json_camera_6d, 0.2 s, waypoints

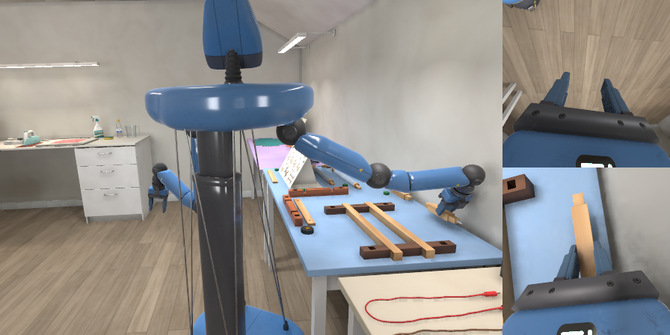R 784 177 1304, -1 67 74, 100 -5 6, 29. L -497 219 1699, -15 93 34, -99 -15 -2, 60. Base. Camera 1371, -3 -97 -23
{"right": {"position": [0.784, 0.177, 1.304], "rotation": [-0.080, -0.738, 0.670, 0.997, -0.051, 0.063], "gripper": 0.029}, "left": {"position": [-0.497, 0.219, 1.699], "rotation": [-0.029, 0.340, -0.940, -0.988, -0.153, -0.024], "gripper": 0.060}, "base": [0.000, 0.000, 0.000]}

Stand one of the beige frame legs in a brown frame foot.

{"right": {"position": [0.780, 0.154, 1.301], "rotation": [-0.131, -0.716, 0.685, 0.991, -0.097, 0.088], "gripper": 0.000}, "left": {"position": [-0.497, 0.219, 1.699], "rotation": [-0.029, 0.340, -0.940, -0.988, -0.152, -0.024], "gripper": 0.060}, "base": [0.000, 0.000, 0.000]}
